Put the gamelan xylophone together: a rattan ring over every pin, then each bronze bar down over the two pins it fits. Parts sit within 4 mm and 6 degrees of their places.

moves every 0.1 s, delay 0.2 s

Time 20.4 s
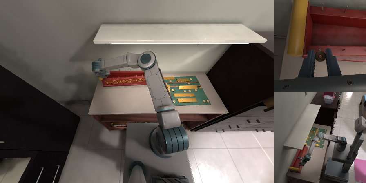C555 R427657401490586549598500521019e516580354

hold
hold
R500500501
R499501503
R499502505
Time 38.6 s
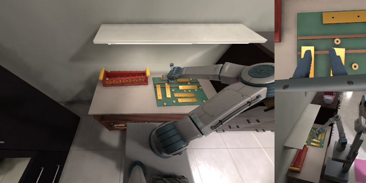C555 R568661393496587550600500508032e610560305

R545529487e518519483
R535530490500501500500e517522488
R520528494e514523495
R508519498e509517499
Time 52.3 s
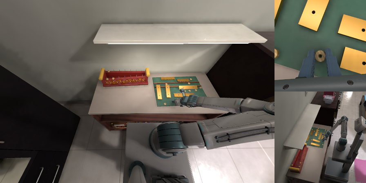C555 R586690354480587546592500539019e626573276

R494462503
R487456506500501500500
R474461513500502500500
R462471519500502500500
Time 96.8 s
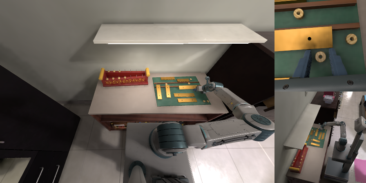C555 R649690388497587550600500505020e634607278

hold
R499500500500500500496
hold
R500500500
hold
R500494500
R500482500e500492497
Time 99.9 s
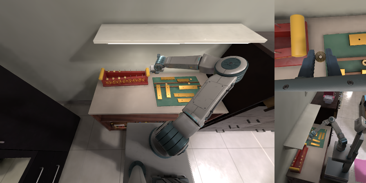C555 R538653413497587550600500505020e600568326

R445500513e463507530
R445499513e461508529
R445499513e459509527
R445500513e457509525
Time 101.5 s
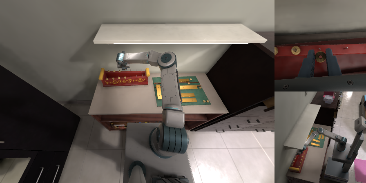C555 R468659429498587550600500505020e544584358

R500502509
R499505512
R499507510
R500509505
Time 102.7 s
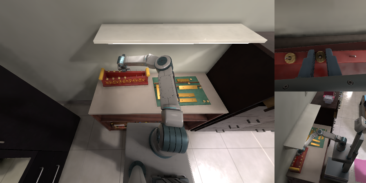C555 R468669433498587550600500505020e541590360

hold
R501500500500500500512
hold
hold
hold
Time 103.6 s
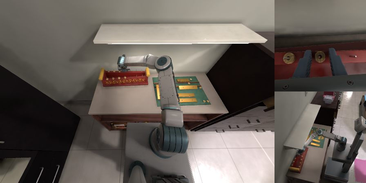C555 R468669433498587550600500505032e541590360

R530466498500502500500
R545480497500504500500
R553492497500504500500
R556498497500505500500e541490488
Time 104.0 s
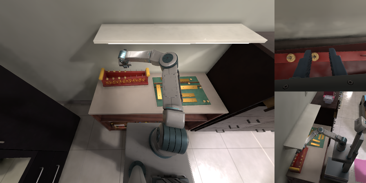C555 R475655433498587550600500504032e548583357

R556500497500506500500e539492487
R556501497500506500500e537493486
R556500497500506500500e535493484
R556500496500507500500e533493483
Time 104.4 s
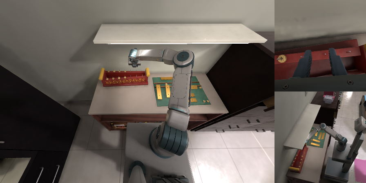C555 R497653432502587550600500497032e565577352

R556500496499508500500e531494483
R556500497499508500500e529494482
R556501497500508500500e527495482
R556502496500508499500e526497482
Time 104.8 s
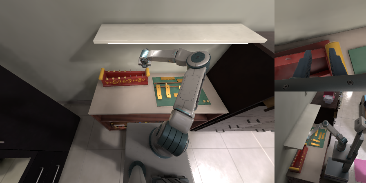C555 R521653431507587550599500487032e579574345

R556503497500509500500e525499482
R556505497500509500500e523500483
R556506497500509500500e522502483
R556507496500509500500e521503484
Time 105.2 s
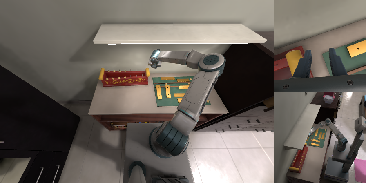C555 R545654430513587548597500475032e591573337

R556509496500509500500e519504485
R555509497500508500500e518506486
R555510497500508500500e517508487
R555510496500509499500e516508488
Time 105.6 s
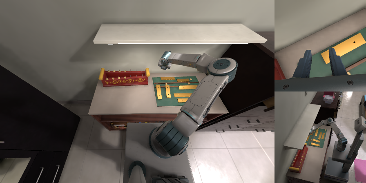C555 R569657429519587546593500462032e600574330

R555510496500509499500e515509489
R555510497500508500500e514510489
R555510497500507500500e513510489
R555509496500507500500e513512490
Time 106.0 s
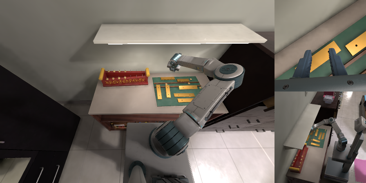C555 R592661427525587543587500451032e607578325

R555509496500507500500e512514492
R555509496500507500500e511515493
R555510496500506499500e510516494
R555509497500506499500e509519496
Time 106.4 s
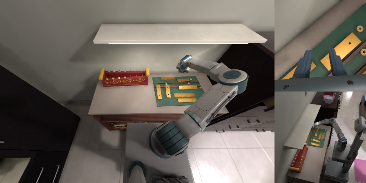C555 R616665426529587541581500442032e613583321

R552513497500505500500e507520498
R549518497500505500500e505522500
R538522498e503522502
R521523499e502520502
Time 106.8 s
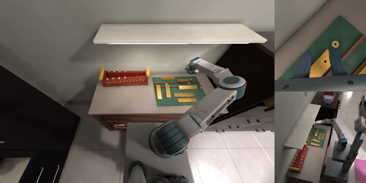C555 R639670425532587538576500435032e616591319

R508517500
R502508500
hold
R500500499501501500500
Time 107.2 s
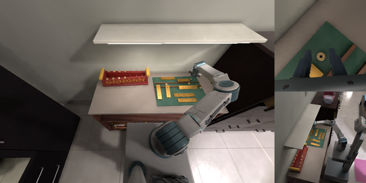C555 R650679425533587537575500433032e617599320

hold
R500499500500500500500
R499504501
R498512501
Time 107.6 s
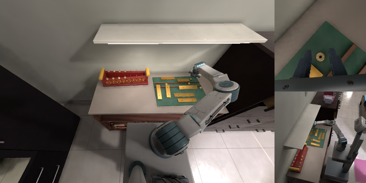C555 R650679424533587537574500433032e617599320

R498517500
R499517500
R500515500
R500514500
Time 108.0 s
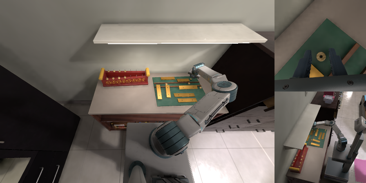C555 R649683425533587537574500433032e617601321

R499511500
hold
R500501500
hold
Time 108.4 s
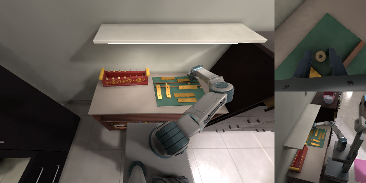C555 R649689425533587537574500433032e617605322

hold
R500499500500500500485
hold
hold
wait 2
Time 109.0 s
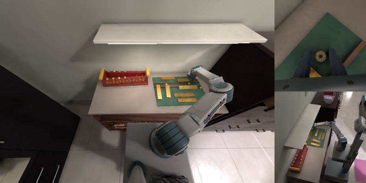C555 R649689425533587537574500433032e617605322

hold
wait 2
R500488500
R498474499
R491460499500499500500
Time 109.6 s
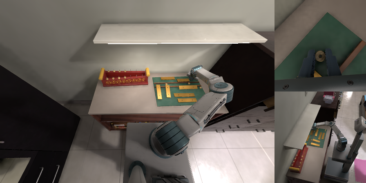C555 R649689425533587537574500433019e617605322

R481456498500498500500
R467463497500496500500e501470489
R453475495500495500500
R445485495500493500500
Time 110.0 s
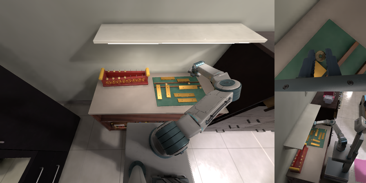C555 R645675424533587538575500434019e617594319

R443489495500493500500
R443490495500492501500
R443490495499492501500e493484501
R443490495499491500500e492486503
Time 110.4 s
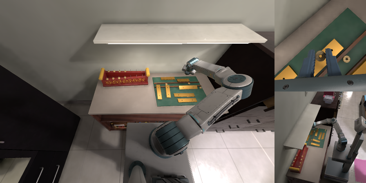C555 R624667422530586541581500441019e616583317

R442491495500491500500e490485504
R442490495500491500500e489485505
R443490495500490501500e489487506
R443490495500490500500e488488508
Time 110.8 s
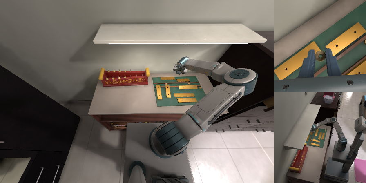C555 R600662419524586544588500452019e612576317

R442490495500490500500e486489510
R442490495499490500500e485490511
R443490495499490501500e484492512
R443492494500490501500e484493513
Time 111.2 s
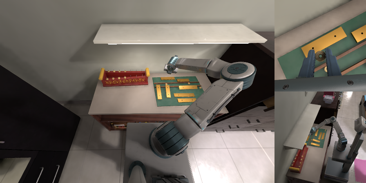C555 R575658417518586547594500465019e607570321

R442492494500490500500e482494515
R442494495500490500500e480496517
R442496495500491500500e478498519
R442498494500491500500e477500520
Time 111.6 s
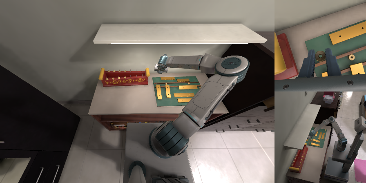C555 R551654414511587549598500479019e599567326

R442499494500491500500e475501521
R442500495500492501500e473502521
R442500495500493501500e470503522
R442500494500494500500e468504522
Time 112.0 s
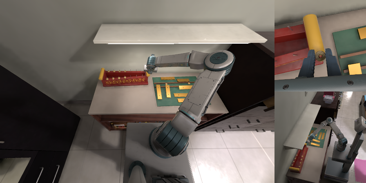C555 R526653412504586550600500492019e589567335

R442500494500494500500e465505521
R444503494500495500500e464508521
R448506495500497500500
R461511496
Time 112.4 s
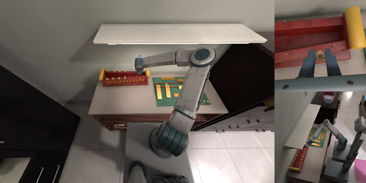C555 R502653409499587550600500502019e575568344

R477514498500499500500
R491509499
hold
hold
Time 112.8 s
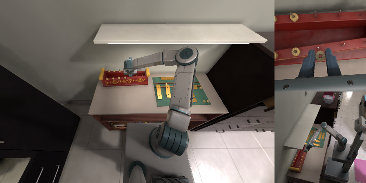C555 R485657407498587550600499505019e563572350

R500500500
R500500501
R500502506
R500504511
R500507512
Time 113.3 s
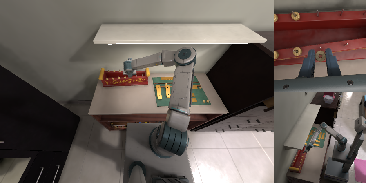C555 R484658407498587550600500505019e562573351

R500508509
R500510504
R500511501
R500512500e501510504
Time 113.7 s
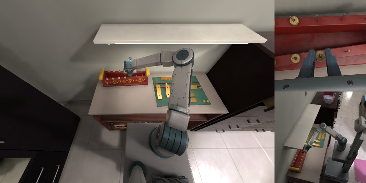C555 R484661411498587550600500505019e561575352

R500512500
R500512500
R500511500
R500507500
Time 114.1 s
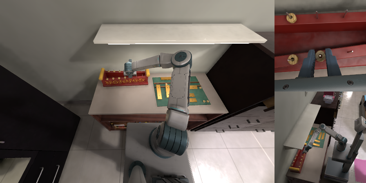C555 R484666412498587550600500505019e561579354

hold
hold
R500501500500500500513
hold
